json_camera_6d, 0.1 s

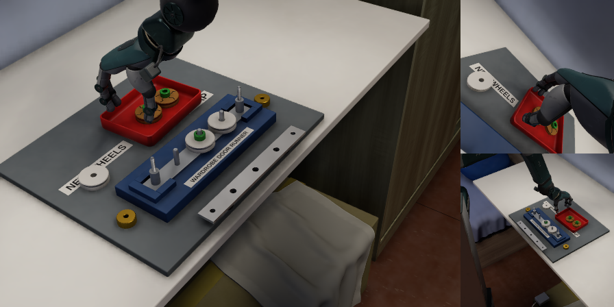R -158 -72 966, 0 75 67, -86 -34 38, 54, tips 15 13 124, 24 81 125, 7 82 125. Base. Camera 639, -3 -76 -65
{"arm": {"position": [-0.158, -0.072, 0.966], "rotation": [-0.513, 0.574, -0.639, -0.859, -0.339, 0.384], "gripper": 0.054, "thumb": [0.015, 0.013, 0.124], "index": [0.024, 0.081, 0.125], "middle": [0.007, 0.082, 0.125]}, "base": [0.000, 0.000, 0.000]}

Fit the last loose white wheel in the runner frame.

{"arm": {"position": [-0.180, -0.038, 0.932], "rotation": [-0.440, 0.597, -0.670, -0.898, -0.292, 0.330], "gripper": 0.054, "thumb": [0.015, 0.012, 0.124], "index": [0.024, 0.081, 0.125], "middle": [0.007, 0.082, 0.125]}, "base": [0.000, 0.000, 0.000]}
